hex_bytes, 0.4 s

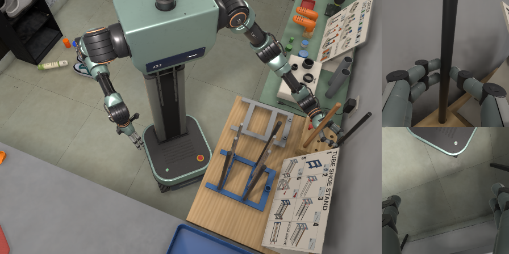R -298 1276 633, 1 100 0, 77 0 -64, 126, tips 0 -75 146, 12 74 147, -12 74 147. L 638 1165 550, 41 0 -91, -91 0 -41, 10, tips 0 14 145, 12 -13 146, -12 -13 146. Base. Camera 1334, 0 88 48, 100 0 0

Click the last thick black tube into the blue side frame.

800800800800800800000800800800800800800800800800AF87F67807CC808815FFF80080080080080D7FF8008117FD800800800
